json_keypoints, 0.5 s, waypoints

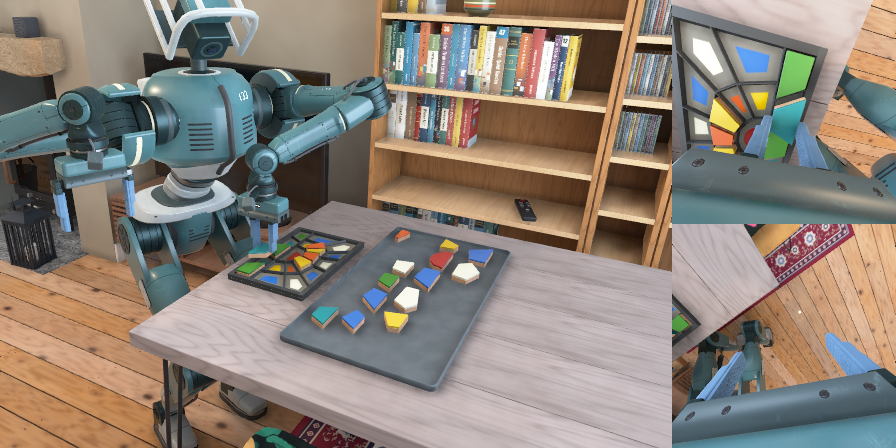R 260 -362 207, 0 0 -100, 0 -100 0, 110. L 288 -5 52, 1 0 -100, -94 -35 -1, 34. Base. Camera 1280 -700 621, -67 63 -39, 67 74 2
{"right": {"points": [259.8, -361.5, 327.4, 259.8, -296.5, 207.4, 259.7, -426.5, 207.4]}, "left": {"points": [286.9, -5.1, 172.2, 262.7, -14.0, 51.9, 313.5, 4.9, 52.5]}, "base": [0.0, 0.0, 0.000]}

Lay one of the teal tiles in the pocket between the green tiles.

{"right": {"points": [259.7, -361.5, 327.7, 259.8, -296.4, 207.7, 259.7, -426.4, 207.7]}, "left": {"points": [287.4, -5.3, 163.7, 267.8, -12.7, 43.5, 309.3, 2.9, 43.9]}, "base": [0.7, -0.4, 0.000]}
